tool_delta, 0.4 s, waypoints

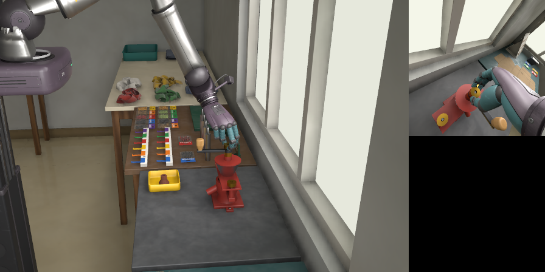R 76 542 1251, 13 99 8, 52 0 -85, 20, tips 14 29 124, 25 63 125, 5 65 126, -10 43 56, -22 41 51. Base. Camera 751, 0 38 92, 100 0 0

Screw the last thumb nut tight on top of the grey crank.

R500500499500500501507t500496500i500505500m500504500r500500500l501499501 B500500500
